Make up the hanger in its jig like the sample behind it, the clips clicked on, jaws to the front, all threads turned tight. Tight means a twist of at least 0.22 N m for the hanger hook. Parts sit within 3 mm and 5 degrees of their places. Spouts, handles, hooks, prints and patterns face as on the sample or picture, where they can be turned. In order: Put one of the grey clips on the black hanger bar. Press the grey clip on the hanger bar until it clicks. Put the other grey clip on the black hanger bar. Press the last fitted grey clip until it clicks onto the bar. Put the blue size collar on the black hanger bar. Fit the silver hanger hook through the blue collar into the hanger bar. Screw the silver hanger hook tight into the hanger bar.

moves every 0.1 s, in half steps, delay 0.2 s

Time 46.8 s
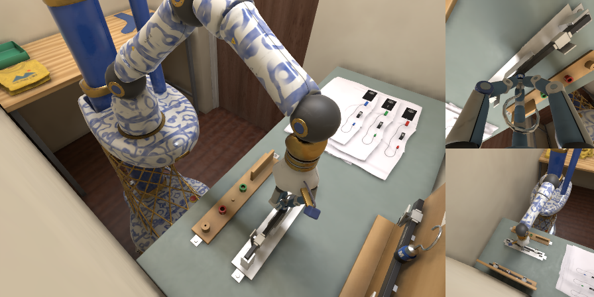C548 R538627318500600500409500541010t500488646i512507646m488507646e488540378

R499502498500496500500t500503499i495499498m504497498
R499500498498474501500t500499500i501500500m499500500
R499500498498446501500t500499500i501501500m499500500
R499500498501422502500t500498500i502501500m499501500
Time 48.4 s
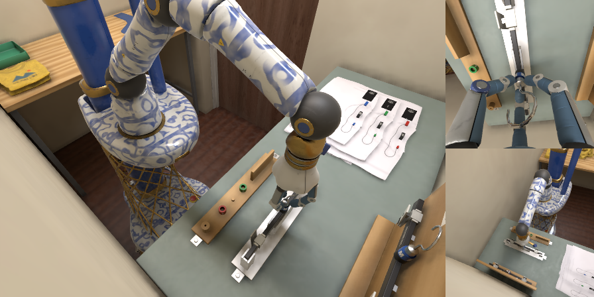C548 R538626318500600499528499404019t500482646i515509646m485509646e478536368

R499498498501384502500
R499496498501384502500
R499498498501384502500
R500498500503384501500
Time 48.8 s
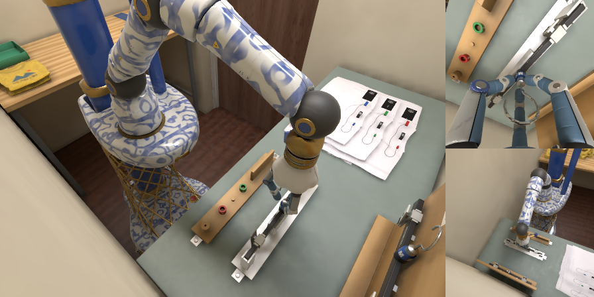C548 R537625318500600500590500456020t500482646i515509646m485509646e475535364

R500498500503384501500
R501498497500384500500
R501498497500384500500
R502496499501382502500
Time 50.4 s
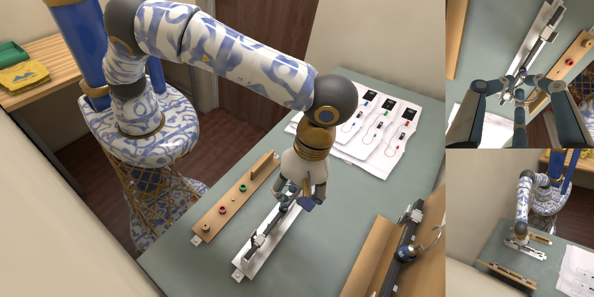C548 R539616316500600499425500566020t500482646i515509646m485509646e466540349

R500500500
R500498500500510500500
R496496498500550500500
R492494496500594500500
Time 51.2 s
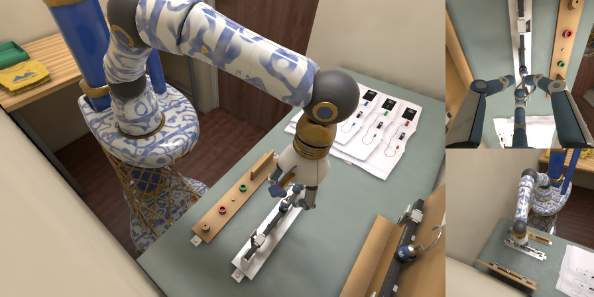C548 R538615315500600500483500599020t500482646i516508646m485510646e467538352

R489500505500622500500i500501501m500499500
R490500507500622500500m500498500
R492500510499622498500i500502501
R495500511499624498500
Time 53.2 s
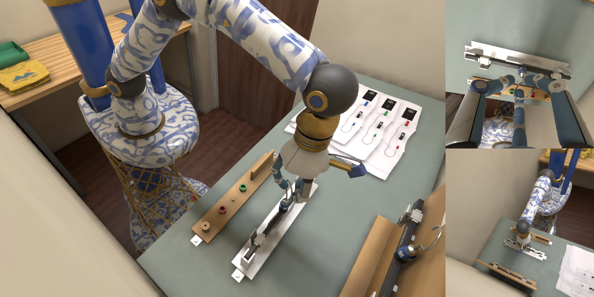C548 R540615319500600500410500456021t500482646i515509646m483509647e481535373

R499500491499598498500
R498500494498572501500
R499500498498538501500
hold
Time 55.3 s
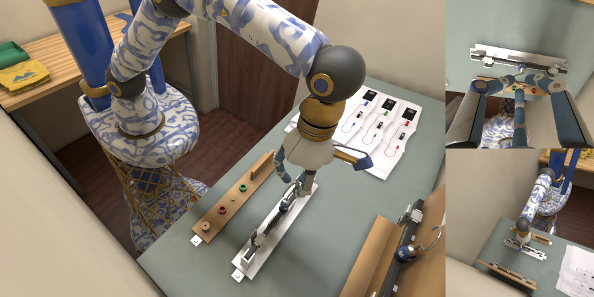C548 R540608320500600499419500441021t500482646i516510647m484509647e480534374

R492496498501378502500
R494500499501378502500
R496500498501378502500
R496500498501378502500
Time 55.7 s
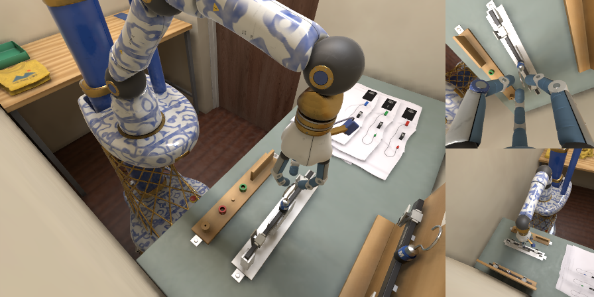C548 R538606320500600499494499400021t500482646i516510647m484509647e476532371

R496500498501380502500
R500500500503378501500
R500498500503378501500
R498500501500378500500
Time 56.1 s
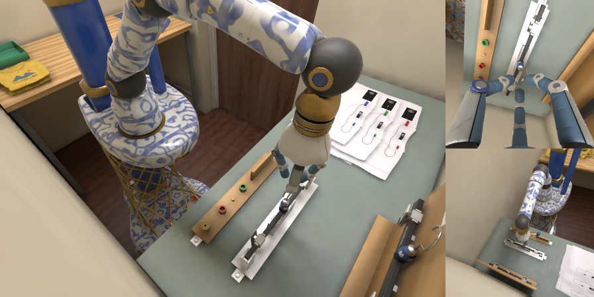C548 R538606319500600500573500431021t500482646i516510647m484509647e473532368

R498500501500378500500
R497500502501378502500
R496500501501378502500
R494500502500380500500
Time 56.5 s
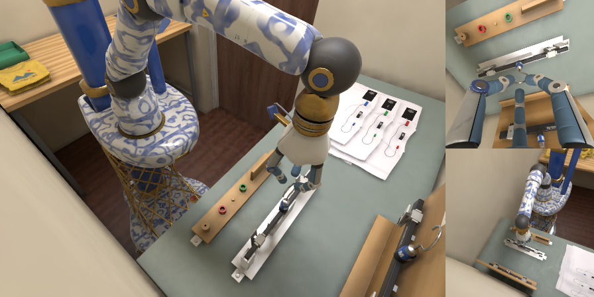C548 R537606320500600500599499513021t500482646i516510647m484509647e470532364

R494498502500378500500
R493500500501378502500
R492500498501378502500
R494500495501378502500
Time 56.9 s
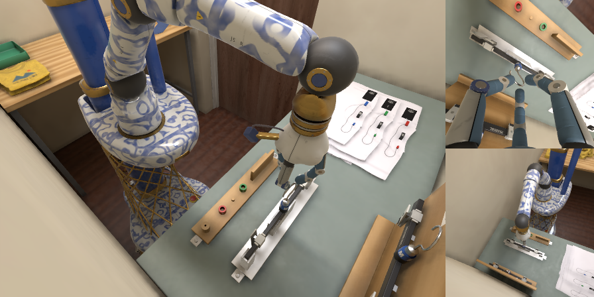C548 R536606320500600500554500584021t500482646i516510647m484509647e467532361

R494500492500378500500
R498508489500388500500
R497518492500404500500
R498534494500440500500
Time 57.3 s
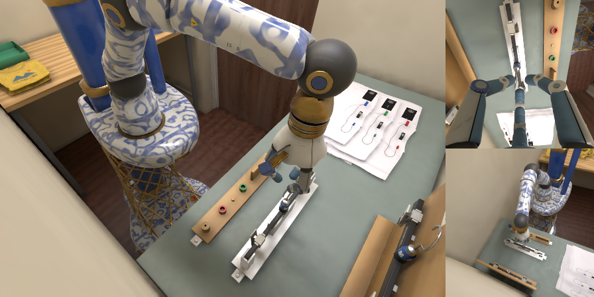C548 R535606318500600500470500595021t500482646i516510647m484509647e464533357

R499544498500486500500
R501536504500544500500
R502520511499592498500
R502506511499616498500
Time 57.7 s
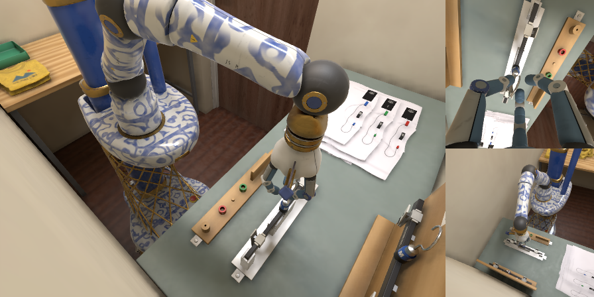C548 R535613318500600500442500582021t500482646i516510647m484509647e463535353

R504500509500620500500
R507500507500620500500
R508500509499620498500
R509498506499620498500m499499500
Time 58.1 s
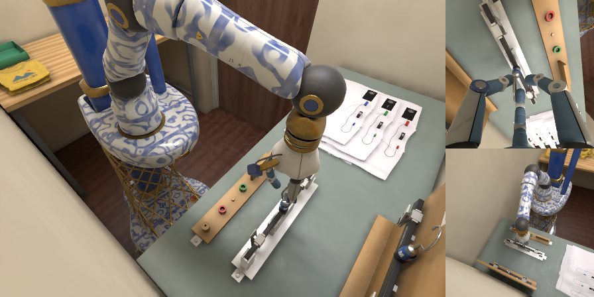C548 R536615320500600501519500598021t500481647i516510647m485510647e466534357

R509500503500618500500t500501500
R512500499500620500500
R511500498499618498500
R509500496499620498500m498498500
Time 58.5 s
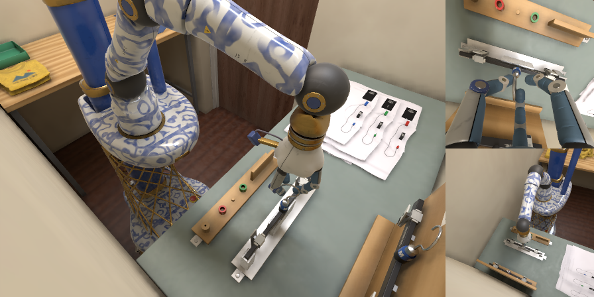C548 R538615321500600500587500549021t500481647i516510647m485510647e469533361

R508498494500620500500
R509500492500620500500t500501500
R506500491499620498500
R503498491499620498500
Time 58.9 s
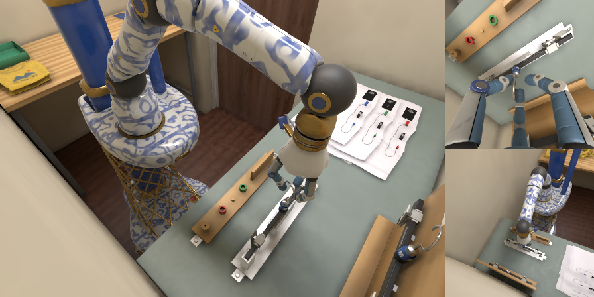C548 R540615320500600500594500467021t500481647i516510647m484509646e474534364

R500498490499618498500
R499500488499620498500
R496500491499620498500
R494500492499618498500t500501499m498500500
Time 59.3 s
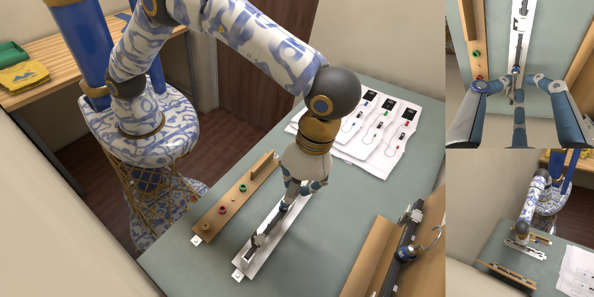C548 R540615318500600500536500407021t500481647i516510647m484509646e477536367

R492500491500618500500
R491500494500620500500
R491500497499620498500m499500501
R489498498499620498500t500501500
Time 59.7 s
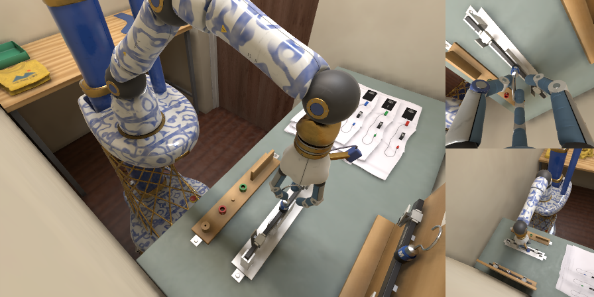C548 R539615316500600500453500412021t500482646i516510647m484509646e480536369

R488498501500618500500
R488500503500620500500
R490500507498616501500
R493500505498596501500
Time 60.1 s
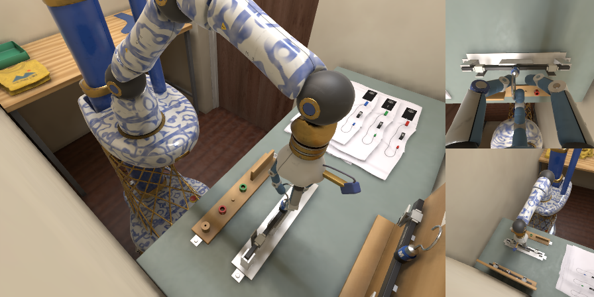C548 R537615316500600500403500478021t500482647i516510647m484509647e482536373

R495500503500566500500m499499500
R497500502500536500500
R498500501500514500500
hold
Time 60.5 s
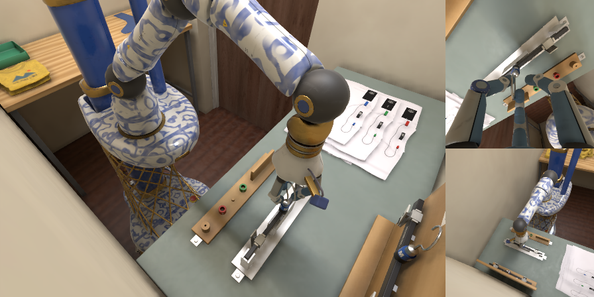C548 R536615317500600500408500538021t500482647i516510647m484509647e484536377

hold
R501500497500472500500
R503498493500444500500
R505486494500422500500t500499500m501500500
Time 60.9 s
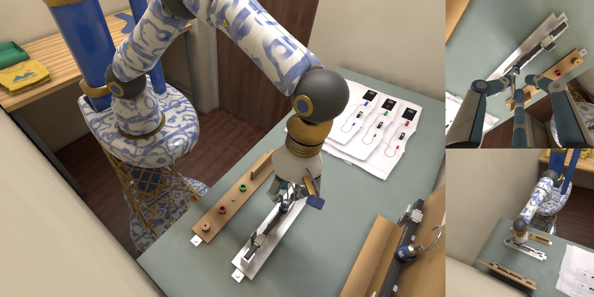C548 R536615317500600500408500539021t500482647i516510647m484509647e484536377

R508474494500408500500t500499500
R509464499500396500500m501501500
R509462499500388500500
R511468502500384500500
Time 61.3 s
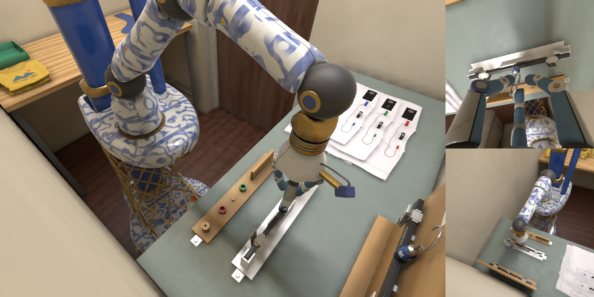C548 R537612315500600500402500481021t500482646i516510647m484509647e482536374

R512480507501384502500
R508492512501384502500
R503496512501382502500
R498498511500382500500
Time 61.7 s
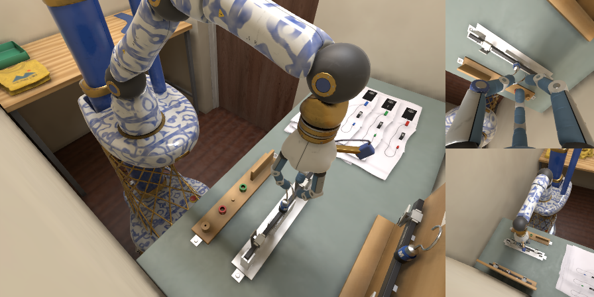C548 R539606316500600500448500415021t500482646i516510647m484509647e479535371

R498500511500384500500
R494500509501382502500
R490500507501384502500
R488500503501382502500
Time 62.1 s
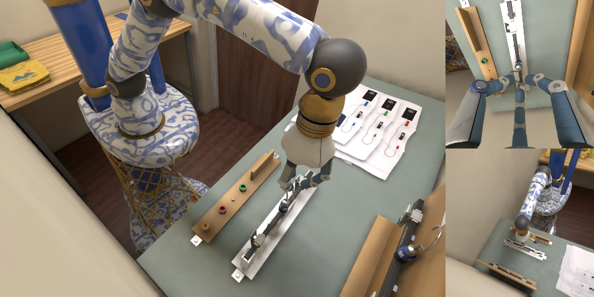C548 R539606319501600499529499404021t500482646i516510647m484509647e476533370

R488500501501384502500
R489500495501384502500
R490500492501384502500
R490498490501382502500
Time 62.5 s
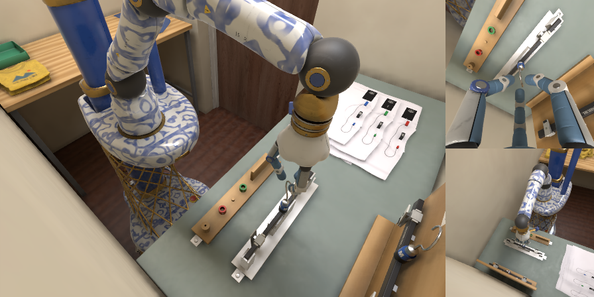C548 R537606319500600500591500459021t500482646i516510647m484509647e472531367

R495498489501382502500
R499500488501384502500
R505502489501386502500
R506508491500392500500
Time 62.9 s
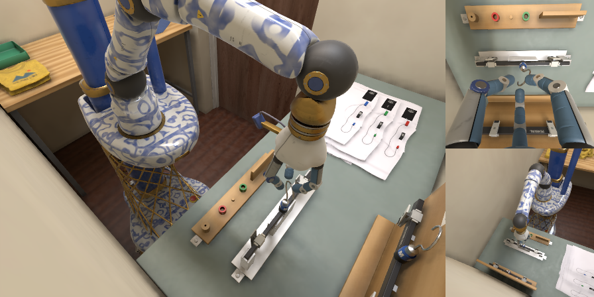C548 R535606317500600500591500542021t500482646i516510647m484509647e469532363

R508518494500404500500
R503534498500440500500
R502544499500486500500
R495536503502542499500
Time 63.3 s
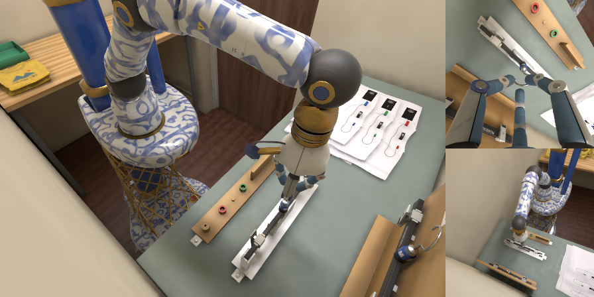C548 R537608315500600500541500591021t500482646i516510647m484509647e468534358

R493520505502588496500
R493508507503610493500e501484526
R491502508504616492500
R492500510504614488500
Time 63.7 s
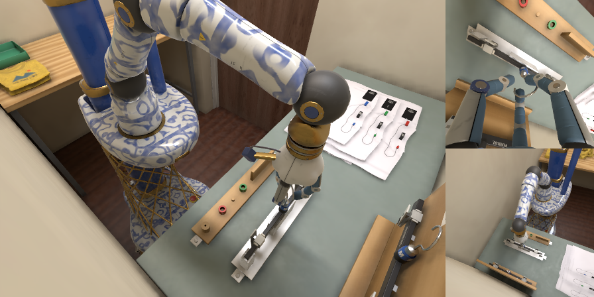C548 R536615316501600501572498570021t500482646i516510647m484509647e468535358

R495500511503616483500
R497500514499614481500m500498499
R499500513496614481500
R503502512491616480500
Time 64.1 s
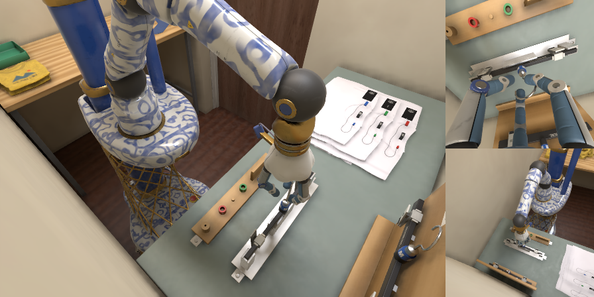C548 R535615318511599499599489495021t500482646i516509647m484511647e467530365

R506502513488616482500i499501499m500497499
R510500510484614484500
R511500509482614488500i499502500
R513500505481614494500m500498500
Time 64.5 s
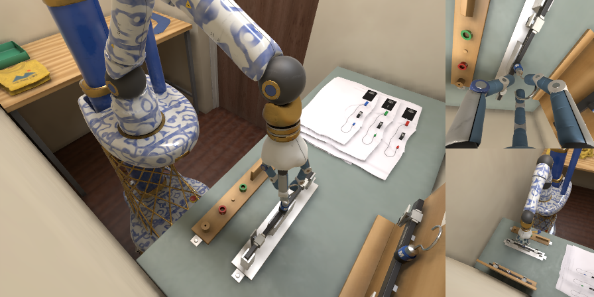C548 R536616320516597480561474425020t500482646i516508646m484510646e465524376

R516500502482616498500
R516500499486616500500i500503500
R515502494487616502500
R514502493492616503500
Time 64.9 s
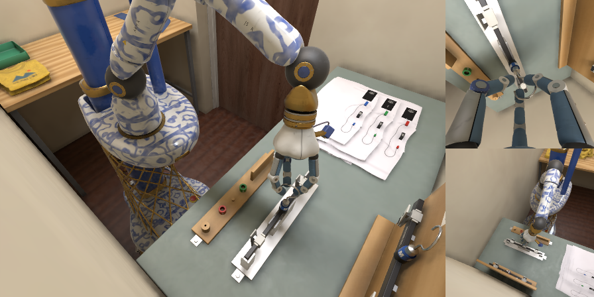C548 R538616321495593463488463408020t500482646i515508646m484509646e476528387

R513502491495614503500i501504501
R509502489498608501500
R507502488497600499500i502505502
R502502489499590498500
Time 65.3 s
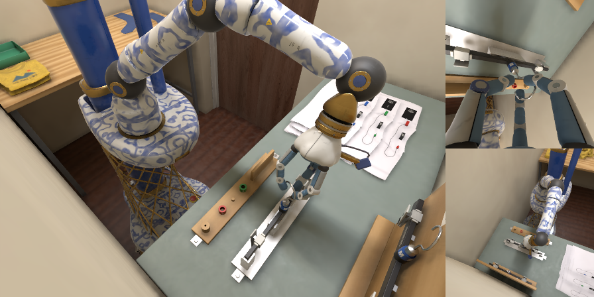C548 R540616320465591476426458448021t500482646i515507645m483510647e494545384

R501502487500580500500i502506502
R500502490502558499500m502494499
R495506496503538501500i501507502
R493504500502526499500i502507502m503492498e488522457
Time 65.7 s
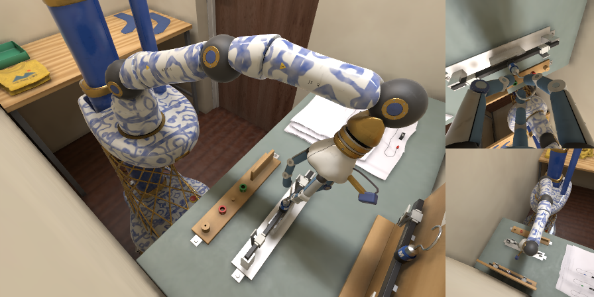C548 R541616318457590499410457500022t500482646i515507646m483513648e501565367

R496502498501516497500i502508502m503491497
R499500496501508497500m503489497
R499500498
Ri503509502m503488496
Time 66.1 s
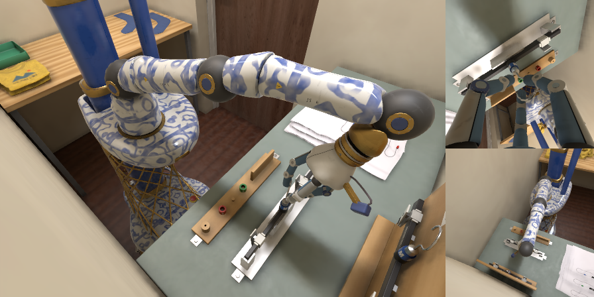C548 R540616318458591506410458514022t500482646i515507646m483513648e499572358

Ri503509503
Ri503510503m503488496
hold
Ri503511503m503489497
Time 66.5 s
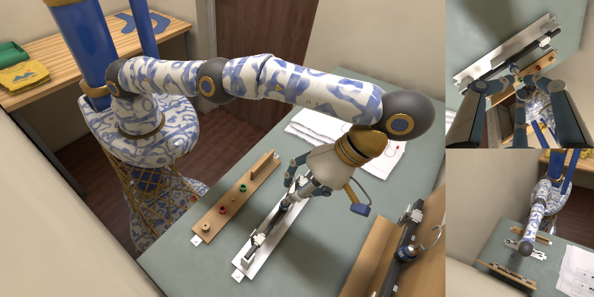C548 R540616318458591506410458514020t500482646i515507646m484511647e499573358

Rm503489497
R502500499501508497500i504512503m503489497
R501498497499522491500
R501496497499524491500m502489497
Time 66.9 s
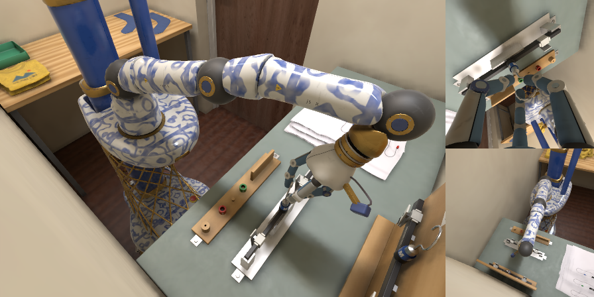C548 R540616318458591506410458514020t500482646i515507646m484510647e499573358

hold
R501498497499506498500i504512502
hold
R500498500m502488496
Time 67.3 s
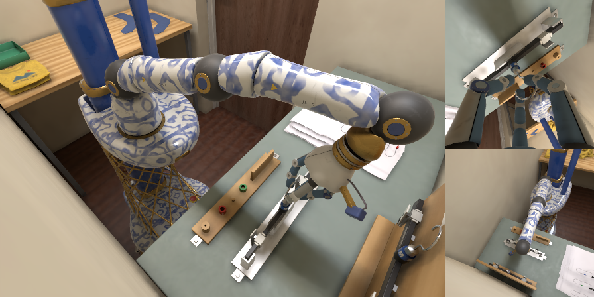C548 R541616318463592511411462524020t500482646i515508647m485510647e497570357

hold
hold
Ri505512502
R498498501500490500500t500494500i510516502m496491497
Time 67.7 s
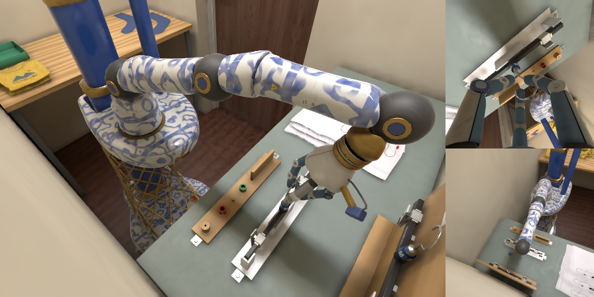C548 R541616317464593510411462525020t500482646i515508646m485510646e497570357

R499492503500472500500t500489500i517519501m489495497
R500488507500454500500t500484500i524523500m482499498
R501490509500442500500t500486500i528523499m478501498
R498486508501444497500i514506499m485508500e481428540
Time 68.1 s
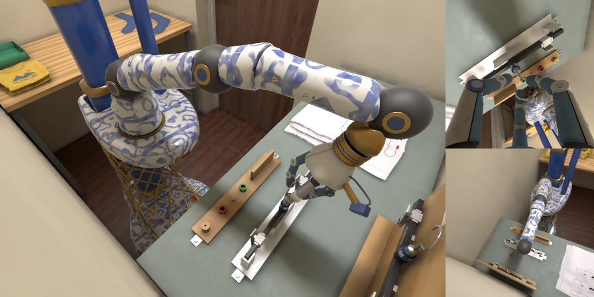C548 R541615318463593506408462512033t500474647i521515646m481509645e497567359

R497476507500452490500i500493500m495510502e468424531
R496460505503464483500i493488501m501509503
R495446506504478478500m503505502
R487440509506490474500m503502501
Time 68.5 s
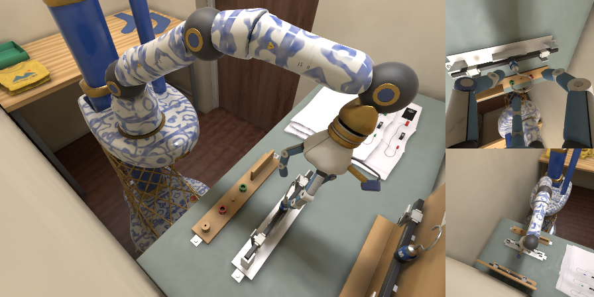C548 R541612319467594493409466477066t500463647i539526646m464515645e494552367

R472442519508498473500i498498500
R460448530509500474500
R450460541508500476500
R447472546507500478500
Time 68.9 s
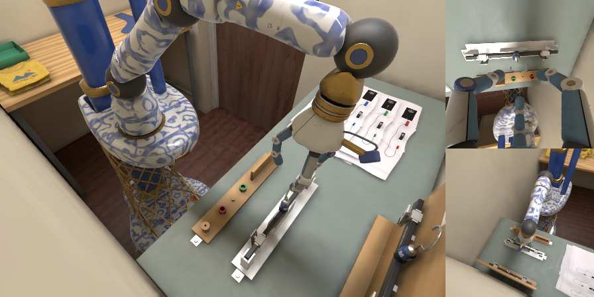C548 R537600322485599495406485469059t500463647i533519647m467518646e482537371

R450480544506500484500
R460488534504500492500
R472494524502500496500
R485498513
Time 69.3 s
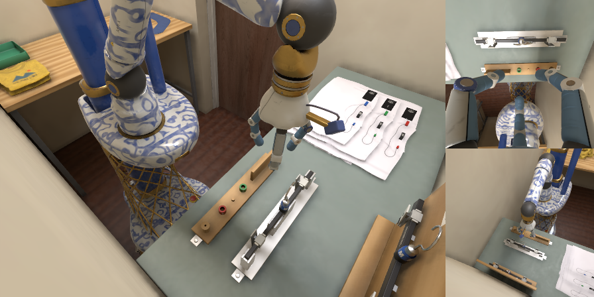C548 R527594331499600499405499469059t500463647i533519647m468518647e464523379

R493500505
R498500501
hold
hold
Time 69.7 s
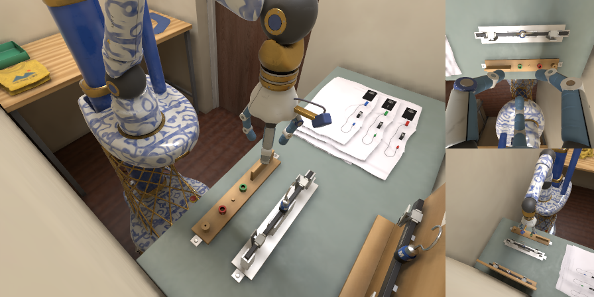C548 R524594333501600500405500469059t500463647i533519647m468518647e459520382

hold
hold
hold
hold
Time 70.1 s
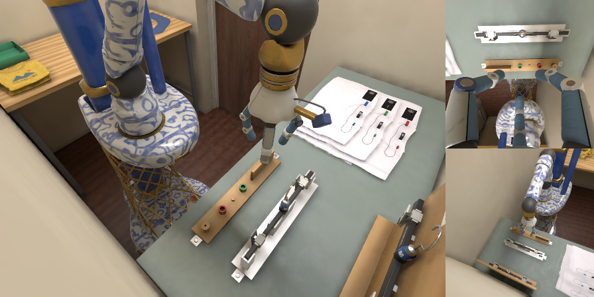C548 R524594333500600500405500469059t500463647i533519647m468518647e459520382

hold
hold
hold
